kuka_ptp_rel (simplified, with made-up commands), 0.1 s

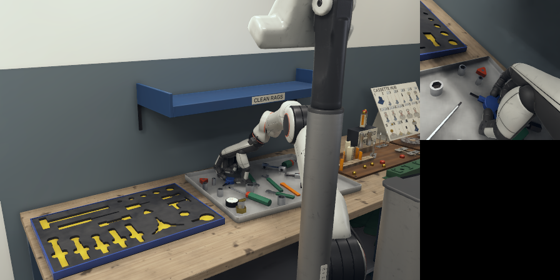R joints 21 40 69 24 67 -87, 769 -112 825, -4 13 -99, 85 52 3, 17, tips 24 39 154, 24 94 155, 9 61 101, -14 57 90, -30 56 81. Torso joints 343. Base. Camera -508 545 1436, 87 -39 -29, -41 -91 -1

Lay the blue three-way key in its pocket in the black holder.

PTP_REL {A1 0.00, A2 -0.13, A3 -0.21, A4 -0.25, A5 0.31, A6 0.17}
GRIP(2.5)
SET_thumb({thumb_x -0.1, thumb_y 1.0, thumb_z 0.0})
SET_middle({middle_x 0.0, middle_y -0.6, middle_z -1.4})
SET_ring({ring_x 0.1, ring_y -0.1, ring_z -1.2})
SET_little({little_x 0.4, little_y 0.0, little_z -1.2})
